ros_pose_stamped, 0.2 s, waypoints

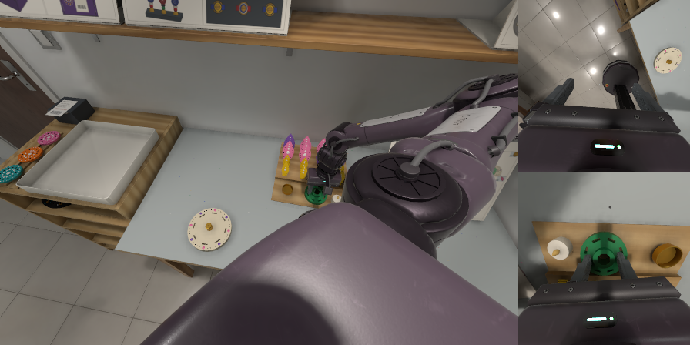R 232 -508 32, 0 0 -100, 76 65 0, 47. L 428 277 422, 0 0 -100, 0 -100 0, 110. Base. Head -45 54. Camera 106 -54 715, 42 -42 -81, -71 -71 0
right_pose: {position: {x: 0.2319, y: -0.5082, z: 0.0320}, orientation: {x: -0.421, y: -0.907, z: 0.001, w: 0.001}}
right_gripper: {position: 0.0474}
left_pose: {position: {x: 0.4277, y: 0.2775, z: 0.4221}, orientation: {x: -1.000, y: 0.000, z: 0.001, w: 0.000}}
left_gripper: {position: 0.1100}
base: {forward: 0.0000, left: 0.0000, turn_left: 0.000}
head: {pan: -0.786, tilt: 0.934}

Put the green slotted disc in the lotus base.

right_pose: {position: {x: 0.2318, y: -0.5081, z: 0.0320}, orientation: {x: -0.421, y: -0.907, z: 0.001, w: 0.001}}
right_gripper: {position: 0.0047}
left_pose: {position: {x: 0.4277, y: 0.2776, z: 0.4221}, orientation: {x: -1.000, y: 0.000, z: 0.001, w: 0.000}}
base: {forward: -0.0001, left: -0.0002, turn_left: 0.000}
head: {pan: -0.785, tilt: 0.934}
